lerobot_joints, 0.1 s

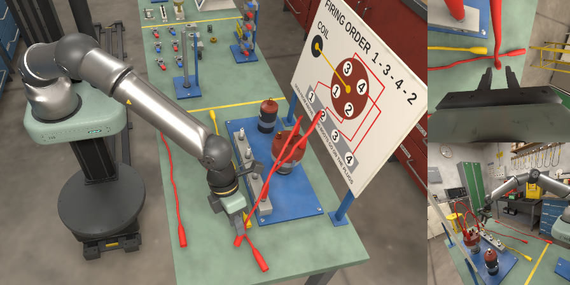R joints -33 54 18 65 -29 42 -44, 607 485 64, 35 19 -92, 91 19 38, 30. Torso joints 472. Base. Camera 978 342 832, -64 14 -76, 21 98 1
{"j1.pos": -32.8, "j2.pos": 53.7, "j3.pos": 17.9, "j4.pos": 65.4, "j5.pos": -29.1, "j6.pos": 42.4, "j7.pos": -44.0, "grip.pos": 27, "t1.pos": 472.0, "forward.pos": 0.0, "left.pos": 0.0, "turn_left.pos": 0.0}

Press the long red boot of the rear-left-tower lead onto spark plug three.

{"j1.pos": -33.1, "j2.pos": 55.7, "j3.pos": 17.5, "j4.pos": 64.1, "j5.pos": -29.4, "j6.pos": 41.6, "j7.pos": -43.9, "grip.pos": 27, "t1.pos": 472.0, "forward.pos": -0.2, "left.pos": 0.0, "turn_left.pos": 0.0}
